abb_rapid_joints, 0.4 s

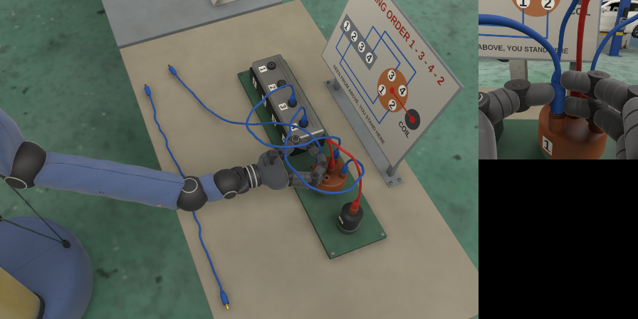R joints -3 8 97 82 -26 1 92, 108 -1107 141, 34 -94 0, -94 -34 -1, 6, tips 0 -15 157, 15 11 161, -15 16 160. Torso joints 930. Base. Camera -581 -921 1251, 52 2 -85, 3 -100 -1
MoveAbsJ [-2.9,7.7,96.7,81.9,-26.2,1.2,92.0], vmax, fine, tool0;
g_MoveTo 6.4;
Set_thumb [0.0,-15.4,157.4];
Set_index [15.2,11.2,160.8];
Set_middle [-15.2,15.9,160.4];
Set_torso [930.1];
Set_base [0.0,0.0,0.0];

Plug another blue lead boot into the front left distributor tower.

MoveAbsJ [-2.9,7.7,96.7,81.6,-26.3,1.4,91.9], vmax, fine, tool0;
g_MoveTo 3.9;
Set_thumb [0.0,-16.0,157.5];
Set_index [15.2,14.2,159.3];
Set_middle [-15.2,14.9,159.4];
